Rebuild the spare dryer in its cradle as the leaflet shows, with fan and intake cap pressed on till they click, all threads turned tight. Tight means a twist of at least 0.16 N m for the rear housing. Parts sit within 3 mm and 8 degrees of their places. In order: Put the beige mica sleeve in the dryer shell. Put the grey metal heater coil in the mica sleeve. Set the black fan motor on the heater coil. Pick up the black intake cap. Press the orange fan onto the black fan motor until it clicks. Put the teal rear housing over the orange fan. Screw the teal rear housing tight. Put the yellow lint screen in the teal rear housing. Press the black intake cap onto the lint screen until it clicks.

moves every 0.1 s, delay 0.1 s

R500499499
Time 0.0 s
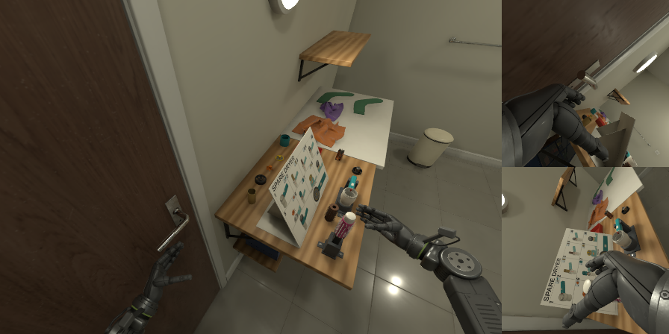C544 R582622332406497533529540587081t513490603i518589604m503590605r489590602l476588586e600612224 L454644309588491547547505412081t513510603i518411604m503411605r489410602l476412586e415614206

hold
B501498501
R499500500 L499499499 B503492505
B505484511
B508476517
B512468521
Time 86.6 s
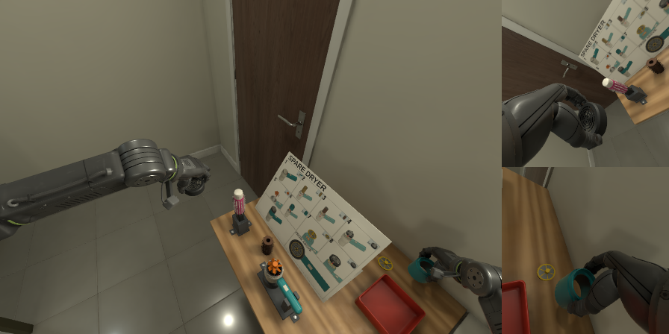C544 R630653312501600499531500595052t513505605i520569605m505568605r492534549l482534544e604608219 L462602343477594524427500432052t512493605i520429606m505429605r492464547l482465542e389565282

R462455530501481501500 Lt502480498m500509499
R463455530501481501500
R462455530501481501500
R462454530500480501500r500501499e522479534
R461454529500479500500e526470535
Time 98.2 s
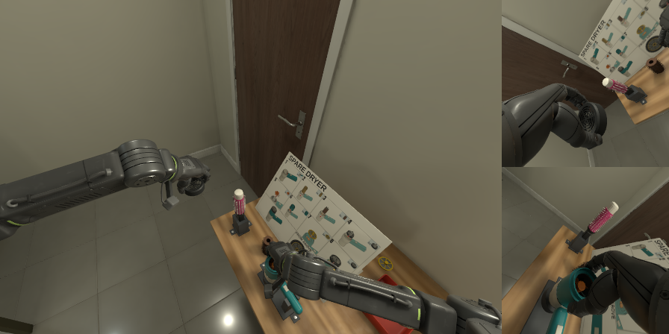C544 R519653310501600500463500593057t513504605i520573605m505573605r492534548l482534543e599607264 L462602343478594524427500432052t513493605i520429605m505428606r492464547l482465542e389565282

R502499499500438500500r500498502
R501498499499437501500t500498500r500499505l500499504
R501498500499438501500l500499503
R501498501499438501500l501498503
R501498502499438501500r500500502l501499503
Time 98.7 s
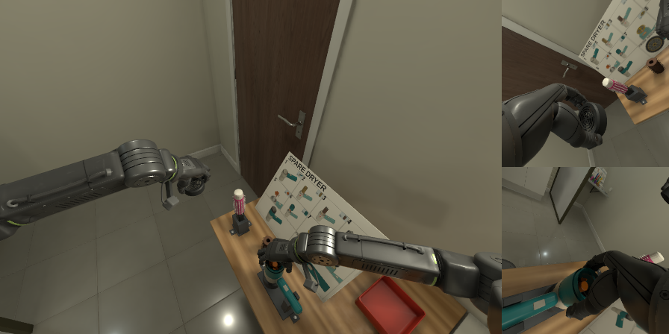C544 R520653309502600501401502517065t512500605i520578605m505578605r492533553l482533547e607586279 L462602343477594524427500432052t513493605i520429605m505428606r492464547l482465542e389565281

R500497501499437501500
R499497500498437501500r500500502
R499498499498437501500l500500501
R499498499498440501500l500500501
R499498499499457501500r500501501
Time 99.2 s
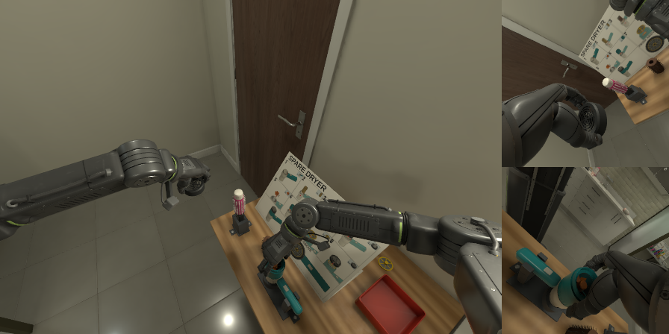C544 R520653310501600501422501438065t512500605i520578605m505578605r492533555l482532549e597584290 L462602343477594524427500432052t513493605i520429605m505428606r492464547l482465542e389565281

hold
R500499498
hold
hold
hold
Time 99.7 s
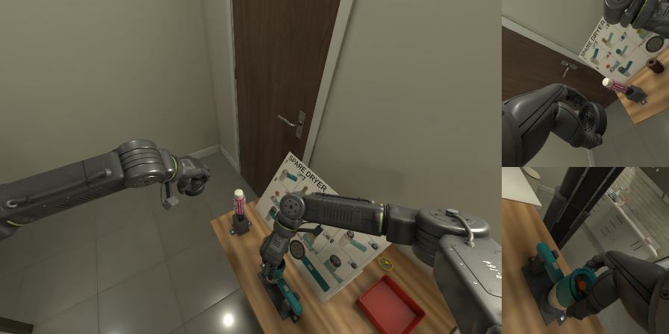C544 R519653310500600500442500418065t512500605i520578605m505578605r492534556l482533550e590584295 L462602343478594524427500432052t513493605i520429605m505428606r492464547l482465542e389565281

hold
R500500499500501500500t500504500i500495500m500495500
R500500499500502500500
R501499498500503500500t500504500i500495500m500495500e501497501
R501499498500504500500t500504500i500495500m500495500
R501499499500506500500t500504500i500495500m500495500
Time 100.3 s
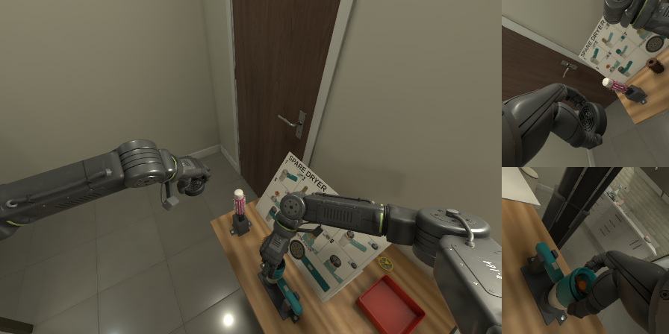C544 R519653310500600500440500420057t513504605i520573605m505573605r492534556l482533550e591583295 L462602343478594524427500432052t513493605i520429605m505428606r492464547l482465542e389565281

R500499499500511500500t500499500i500499500m500495500
R500500499500527500500t500505500i500498500m500498500
R501500499501544500500t501514500i499495500m500495499r500500498l500501498
R502500499501556500500t502523498i499491499m500492498l500500498e534497475
R501500498501561501500t502523498i499490499m500491498r500500497l501500498
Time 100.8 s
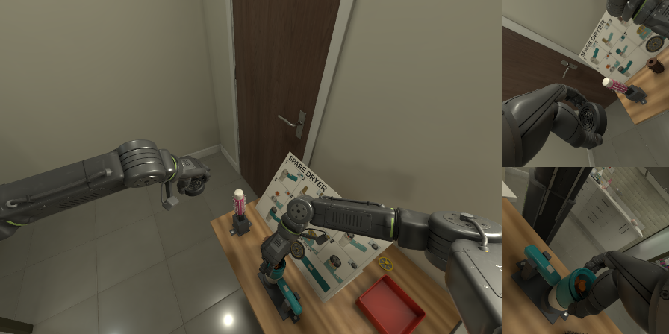C544 R520653310501600501415501447053t512505605i520571605m505571605r492534555l482533549e599583289 L462602343478594524427500432052t513493605i520429605m505428606r492464547l482465542e389565281

R501500498500562501500t503522497i499488499m500489498l501500498
R500500497500562502500r500500498
R499500497500561502500r500500498l500500498
R499499498501562501500r500500498l500500498
R500499499501562501500
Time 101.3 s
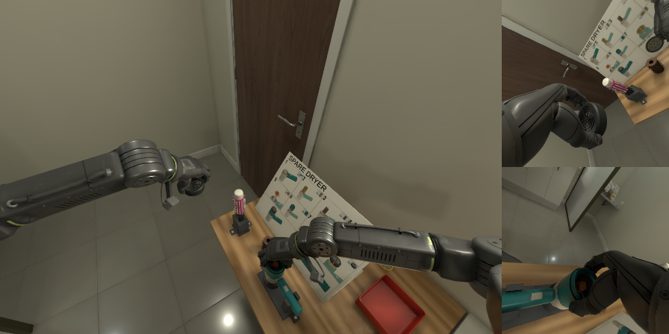C544 R520653310501600499406502535052t512507604i520571605m505571605r492534551l483533546e608589276 L462602343478594524427500432052t513493605i520429605m505428606r492464547l482465542e389565281

R500499500502563500500r500500498l500500498
R500499499502563500500
R500499499502560500500
R500499499502543500500r499501498l500501499
hold
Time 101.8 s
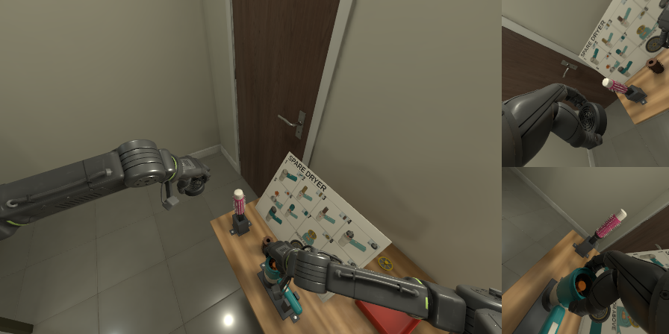C544 R519653310500600499470501595052t512507604i520571605m505571605r492534549l482533544e598607265 L462602343478594524427500432052t513493605i520429605m505428606r492464547l482465542e389565282

R501499499501508499500
hold
R501499499
hold
Rt502516499i499491500m500492499r500501499l500501500
